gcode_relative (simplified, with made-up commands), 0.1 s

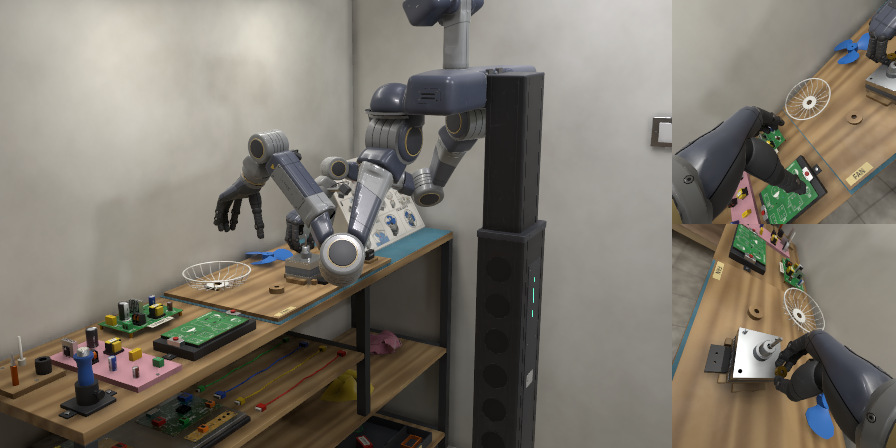R 468 16 909, 0 -1 -100, 45 89 -1, 12, tips 14 35 124, 24 61 125, 6 62 125, -10 40 64, -21 39 58. L 410 334 1041, 0 0 -100, -98 21 0, 96, tips 15 9 124, 21 -102 125, 4 -102 125, -12 -103 122, -27 -100 105. Base. Camera -680 1646 1476, 52 -82 -24, -84 -53 -2

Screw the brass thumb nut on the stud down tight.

T1 G91 G1 X0.4 Y0.5 Z0.0 A0.1 B-0.1 C-11.7 S0.0
T1 M100 (index) -0.7 -1.3 0.0
T1 M100 (ring) 0.3 0.0 -1.3
T1 M100 (little) 0.0 0.9 -1.2
T2 G91 G1 X0.0 Y0.0 Z0.0 A0.0 B0.0 C0.0 S95.2
